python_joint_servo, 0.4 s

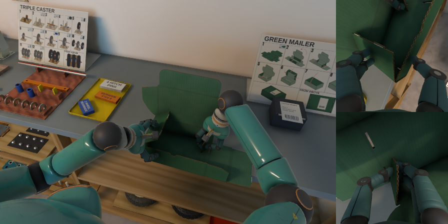R joints 65 47 -38 81 73 -95 -31, 549 -211 893, 4 18 -98, 36 92 18, 0, tips 0 -3 141, 12 11 147, -12 8 145. L joints 49 13 -37 119 13 -98 74, 473 -35 946, 63 -30 -71, -77 -31 -55, 82, tips 0 49 146, 12 -53 147, -12 -47 147. Torso joints 473. Base. Camera 3 -207 1551, 71 19 -68, 28 -96 2
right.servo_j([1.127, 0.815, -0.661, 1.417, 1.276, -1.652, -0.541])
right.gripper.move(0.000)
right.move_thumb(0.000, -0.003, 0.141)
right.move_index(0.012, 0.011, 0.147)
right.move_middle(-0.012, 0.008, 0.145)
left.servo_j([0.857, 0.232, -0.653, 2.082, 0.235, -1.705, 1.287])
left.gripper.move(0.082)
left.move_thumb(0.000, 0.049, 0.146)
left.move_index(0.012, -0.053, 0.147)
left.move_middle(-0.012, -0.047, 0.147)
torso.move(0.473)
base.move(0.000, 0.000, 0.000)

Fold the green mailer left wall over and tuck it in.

right.servo_j([1.124, 0.800, -0.677, 1.389, 1.273, -1.650, -0.557])
right.move_thumb(0.000, 0.020, 0.127)
right.move_index(0.012, -0.016, 0.133)
right.move_middle(-0.012, -0.016, 0.134)
left.servo_j([0.937, 0.061, -0.639, 1.870, 0.194, -1.818, 1.418])
left.gripper.move(0.080)
left.move_index(0.012, -0.051, 0.148)
left.move_middle(-0.012, -0.046, 0.147)
torso.move(0.471)
